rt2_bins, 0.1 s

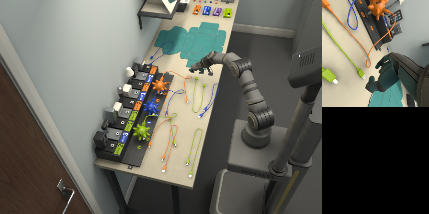R 461 -441 49, 2 -30 -95, 100 5 0, 16, tips 14 19 90, 14 59 92, 5 36 63. Base. Camera 180 1013 1491, 23 -60 -77, -96 -28 -7

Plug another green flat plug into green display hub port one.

0 128 128 127 128 128 128 205 128 128 128 128 128 128 128 128 128 128 128 128
